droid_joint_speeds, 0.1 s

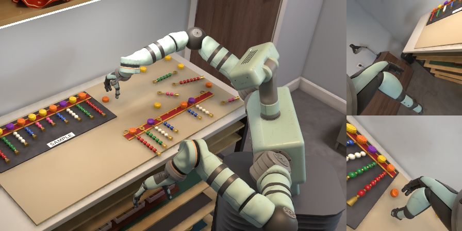R joints 125 60 -110 81 -126 91 -112, 674 -285 75, -1 0 -100, 67 -75 -1, 47, tips 13 9 105, 18 70 105, 3 69 105. L joints 137 111 -95 123 115 -98 87, 476 373 181, 0 0 -100, -96 -29 0, 81, tips 13 10 103, 18 -89 104, 3 -90 105. Torso joints 132. Base. Camera 485 1325 1227, -3 -79 -61, -100 -3 9

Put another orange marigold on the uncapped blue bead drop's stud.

[-0.21, -0.12, 0.02, -0.40, 0.01, -0.32, -0.25, 0.41, 0.000, 0.000, 0.000, 0.000, 0.000, 0.000, 0.000, 0.000, 0.000, 0.00, 0.01, 0.00, 0.01, 0.00, 0.00, 0.00, 0.00, 0.000, 0.000, 0.000, 0.000, 0.000, 0.000, 0.000, 0.000, 0.000, 0.000, 0.000, 0.000, 0.00]
